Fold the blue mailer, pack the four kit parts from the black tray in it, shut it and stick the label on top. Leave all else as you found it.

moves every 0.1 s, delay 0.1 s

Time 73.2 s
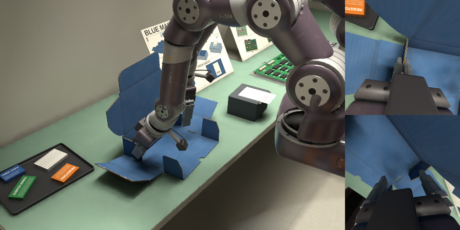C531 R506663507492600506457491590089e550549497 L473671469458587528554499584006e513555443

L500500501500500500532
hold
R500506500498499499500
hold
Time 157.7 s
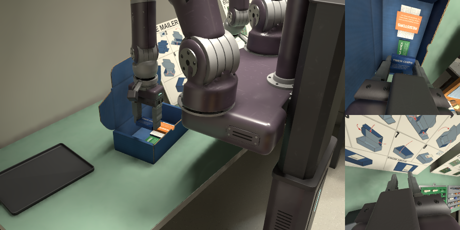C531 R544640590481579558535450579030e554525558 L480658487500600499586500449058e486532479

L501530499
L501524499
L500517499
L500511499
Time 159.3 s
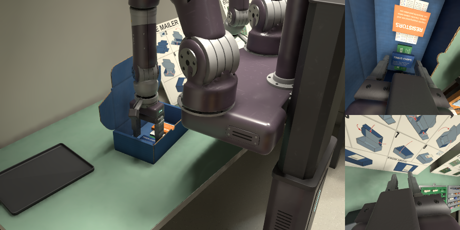C531 R544640590481579558535450579030e554525558 L480669487500600500586500449071e486543479

L502461496500497499500
L502464493500495499500
L504468489500491499500
L506473486500488500500
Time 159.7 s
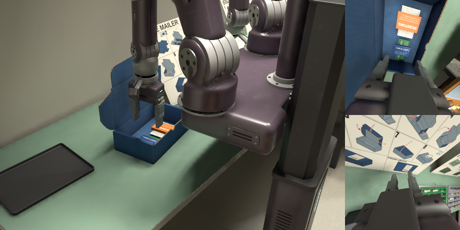C531 R544640590481579558535450579030e554525558 L481652486500600500588500453071e488527475

L505479488500489500500
L503487492499492500500
L502493496
L501497498500499499500
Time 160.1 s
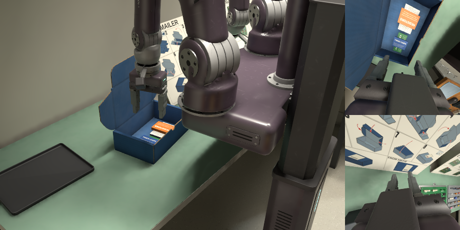C531 R544640590481579559535450579030e554525558 L483643481500600500594501467071e492518468

hold
L500500499
hold
hold
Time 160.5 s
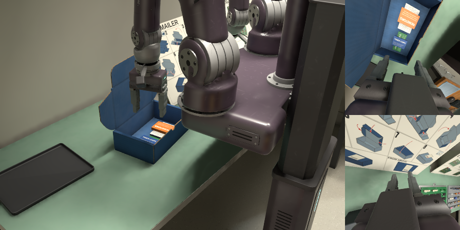C531 R544640590481579558535450579030e554525558 L483643481500600500595500468071e492518467

hold
B493500501
B479500502
B464500504
B452500505
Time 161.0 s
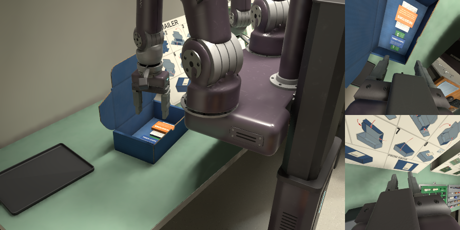C531 R547641587481579558534450579030e557525556 L486643478501600500595499468071e496518465

B446500505
B445499505
B449499506
B458500505
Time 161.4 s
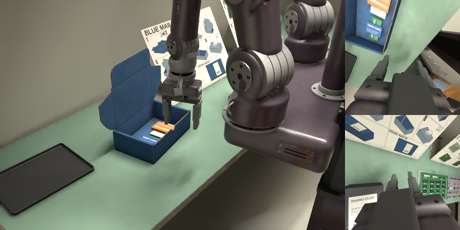C531 R567640573480579558534450580030e575525544 L508643463500600500595500469071e515518452

B471500503
B486500501
hold
hold
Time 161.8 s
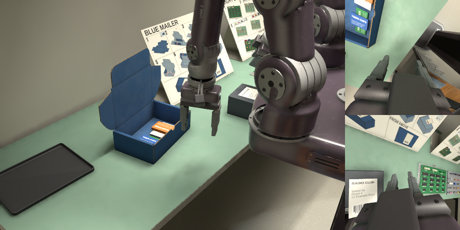C531 R576640567479579558533450580030e585525537 L517642457500600501595500470071e526518444

hold
hold
hold
hold
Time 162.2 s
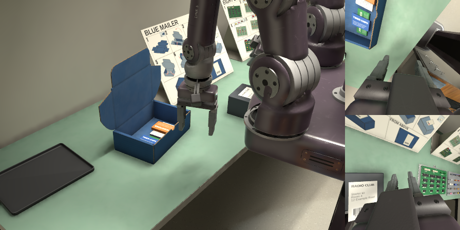C531 R574640568479579558533450580030e585525537 L516643458501600500595500470071e526518444

hold
hold
R491498497498496500500 L492497498503496502460
R481497494496491500500 L484494495506492505460
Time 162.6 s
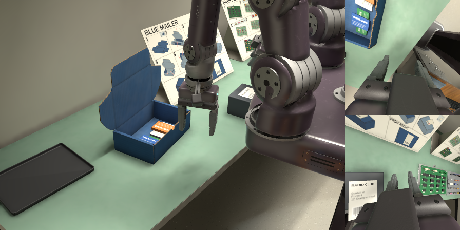C531 R574640568479579557532450581030e585525537 L516643458500600501596500471067e526518444

R469496490494485500500 L475491491509487509479
R460495487492481500500 L466489489512482512500
R456495486491479500500 L462488489514481513500
R455495486491479500500 L461487488514481514500e498498477
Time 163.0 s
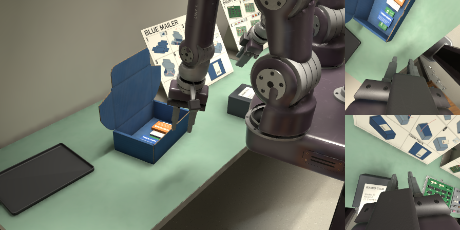C531 R559639564467584543512459590030e582521534 L503639455484598514598517494030e525515436

R455494486491478501500 L460486488513480514500e501499479
R456494486491478501500 L460486488513480514500
R456494486490478500500 L457485489515482513500
R457495487491478500500 L455487494515487510500
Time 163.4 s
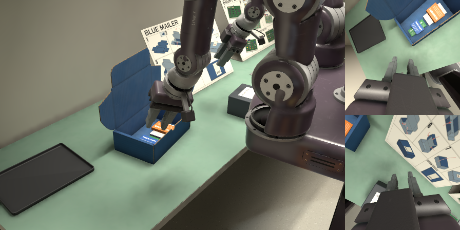C531 R539637558457589518482472594030e576519531 L486633450459588526590534527030e524515427

R458495487491479501500 L458492504513501502500
R458494486491479501500 L464497513511515495500
R458494486491479501500 L470501516509522492500
R459493486490479501500 L474502516507524491500
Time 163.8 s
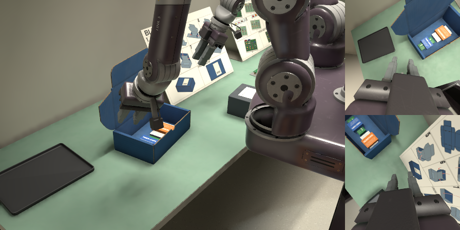C531 R520635553455589492453484586030e567520533 L468630453463581545592528526030e514517422

R460493485490479500500 L477502516506524491500
R460493486490478500500 L478502516507525491500
R460493486490478501500 L479503515507525490500
R462493486491479501500 L479503514506525490500
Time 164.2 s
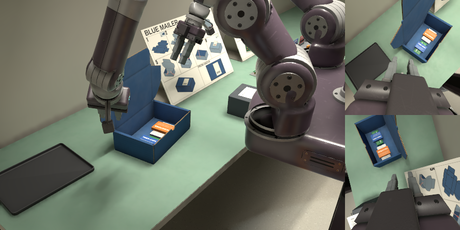C531 R502632547463586466427496569030e558528535 L457631461495579561599513492030e497524419

R470494489493483500500 L479502514506525491500
R479496492494488500500 L479501513506524491500
R490497495496494501500 L484501510505519493500
R498498498 L490500507504513495500
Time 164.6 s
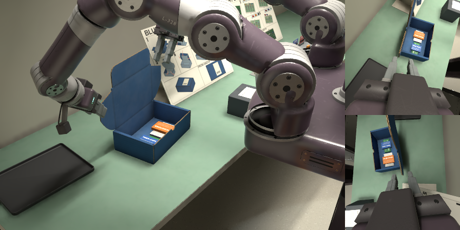C531 R490631544473582450414502551030e549539536 L447633466529572563590500457030e483542421

R501498499500500501500 L496499504503507498500
R502499500 L500499502
hold
L501499500500499500500
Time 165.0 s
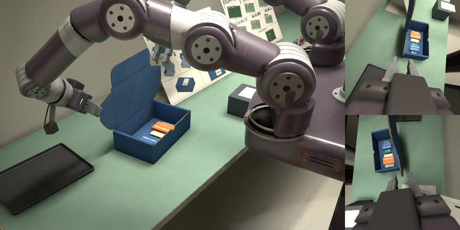C531 R490630543472582450414501550030e548540536 L445633468537569562586499449030e479552422

L501499500
hold
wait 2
R502498499 L502499500
R503498500 L502499501
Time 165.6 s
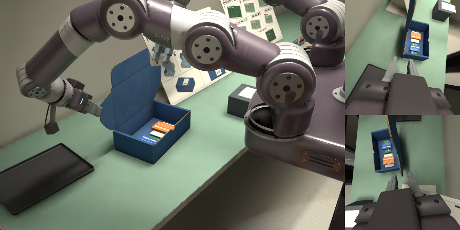C531 R490630543472582450414501550030e548540536 L445633468537569562586499450030e479552422

R503499500
hold
hold
R501503496 L503502504500501500500
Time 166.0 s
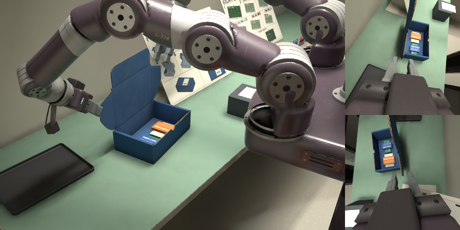C531 R490630544472582450414501550030e549540536 L446633468537569562586499450030e479551422

R500508492 L504505509
R498513490 L506509511500501500500
R496515490 L508512512
R496513492500501500500 L507511511
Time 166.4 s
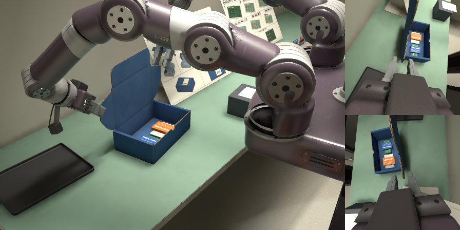C531 R490635540472582450414501550030e547541536 L447636472538569561586499448030e479553425

R498509494 L506508507
R500504496 L504503503
L502500501
R501499499
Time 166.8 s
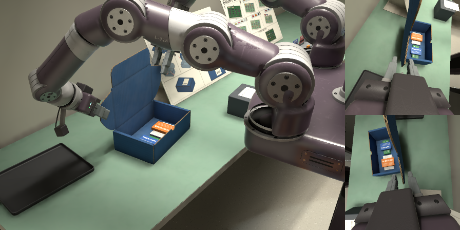C531 R488638538472582450414501551030e545543535 L449639475538569561586499448030e479555427

hold
R501499500500500500470 L501499500500500500470
R501499500
hold
hold
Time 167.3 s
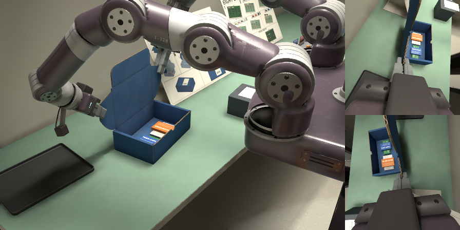C531 R488638538472582450414502551002e545543535 L449639475538569561586499448002e479555427

L502499500500499500500
R503499497500505501500 L505498498500495500500
R506499495500512501500 L508498497500489500500
R508499494501516502500 L511499496500484500500
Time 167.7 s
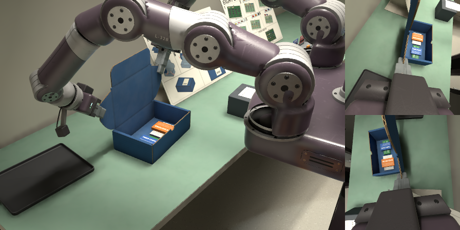C531 R488638538470582451416502554002e546542535 L449639475535570563587500451002e479553426

R508499493501519502500 L512499497501481501500
R508499492500522502500 L513499498501478500500
R508500491500525502500 L515499498501476500500
R507500490500525502500 L515499499501475500500
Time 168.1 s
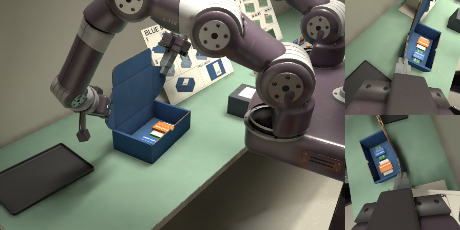C531 R492638535456582463434499576002e549534532 L453639473514569571598502478002e484543424

R507500489500525501500 L516500501501475500500
R506501488500525501500 L516500502502475499500
R505501487500525502500 L515501503502476499500
R504501487500525502500 L515501505502476500500
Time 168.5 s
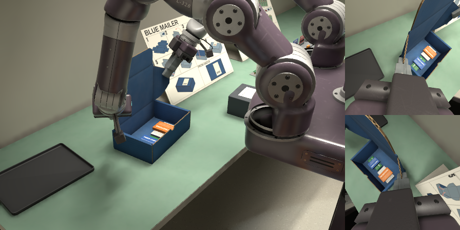C531 R494638532443581483469498595002e551528525 L458639472484568572598503518002e490535425

R503501487499523502500 L515501506502477500500
R502501487499523503500e489499477 L514500507502477500500
R501501487499524503500e487500474 L513500508502477500500
R500502487499524503500e487503473 L512501509503477500500
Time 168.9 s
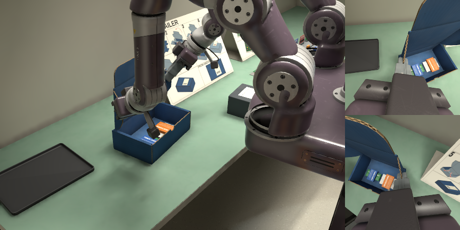C531 R495639527439579507508497600002e548526515 L464640474456565562583503555002e497533434

R499502487499523503500e488505472 L511501509503477500500
R499501487499522505500e488507472 L511501509504478501500
R501503487501520508500e486512472 L511502508506480504500
R505507488505514513500e480522474 L513507504509487510500
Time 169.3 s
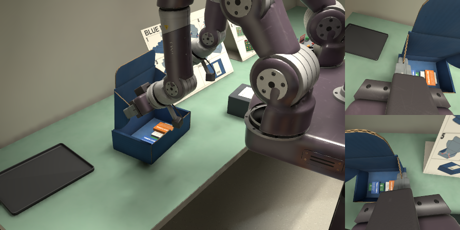C531 R495639523443577530546499589002e543527502 L468641477435562543556501583002e507535450

R510511489508507518500 L514511499512494516500
R512513491511500518500 L512512496511501518500
R511513493511495516500 L509512495508505518500
R509511495510494513500 L507511495506506516500
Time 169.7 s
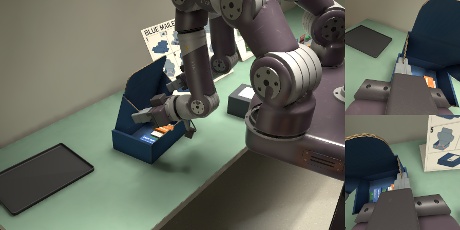C531 R499643519432558546557502582002e534541492 L473645476419541542545497589002e511554463

R507509496508494510500 L506509496504506512500
R504505497505496506500 L504504498502504507500e492525500
L503501500501502503500
hold
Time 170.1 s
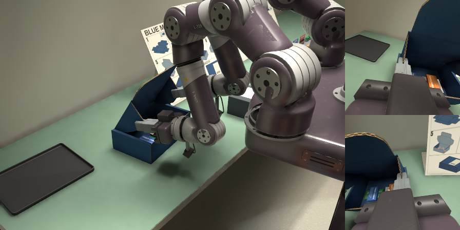C531 R502647518422541547551500586002e528557489 L474649474416523550551500586002e508572464

hold
R501500498500499500540
R501500498500499500540
R501499499500499500538
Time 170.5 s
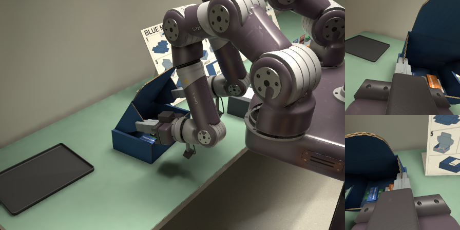C531 R502647518422541547551500586016e528557489 L475649474416523550551500586002e508572464

hold
hold
hold
R502499499
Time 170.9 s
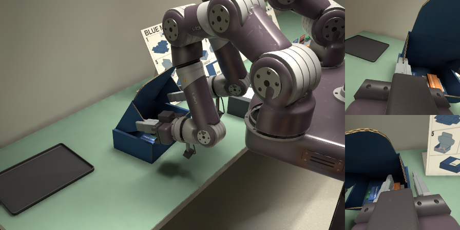C531 R502647518421541546551500586054e528557489 L475649474417523551552500585001e507572464

R509495495
R517490492500499499500
R524482498501492494500
R528476508502485488500
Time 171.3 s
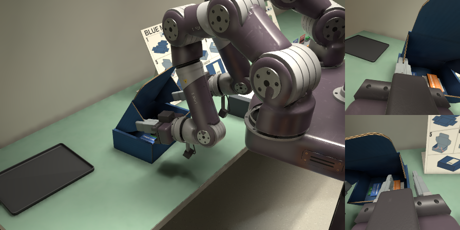C531 R507644515421542544548498588054e529556487 L475649474417523551552500585001e507572464

R525473519504483484500e536445562
R518472524507483481500e555433552
R508473521510484478500
R498475515511485477500
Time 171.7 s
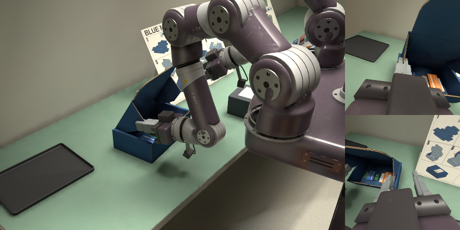C531 R515633523425560529523482596054e544534508 L475649475417523551552500585001e507572464

R490476509509485477500
R485476506508483477500
R483476506507482477500
R483476506505482477500
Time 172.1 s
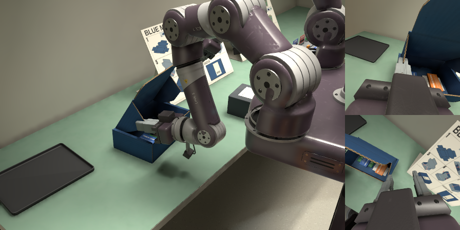C531 R510623527443579522490466594054e563513506 L475649474417522551552500585001e508572464

R483477503504480478500
R481479498503479480500
R477487483501479483500
R474495468500480487500
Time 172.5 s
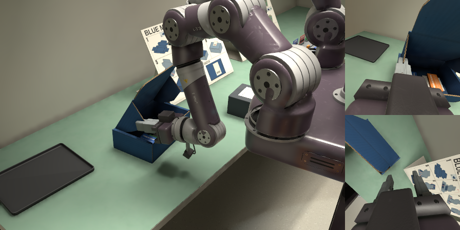C531 R501614528465593513452470583054e567509504 L475649475417522550552500586001e508572464

R472500459500482490500
R472504455499483492500
R472505454499483493500
R473505456499484493500
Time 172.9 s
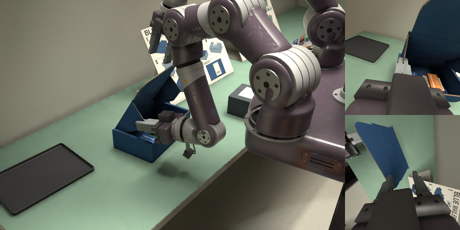C531 R488614510477597505427480566054e557513499 L475649475417523550552500586001e508572464

R480505465499488495500
R487504475500492497500
R494502487500496498500
hold
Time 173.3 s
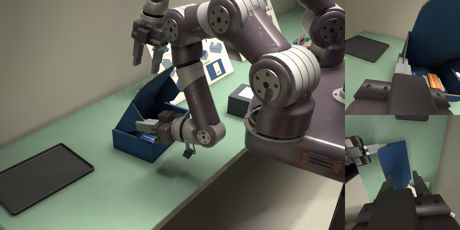C531 R480616497484599502416486553054e548520493 L475649474417523550552500586001e508572464

hold
R502500500499500501500
hold
hold
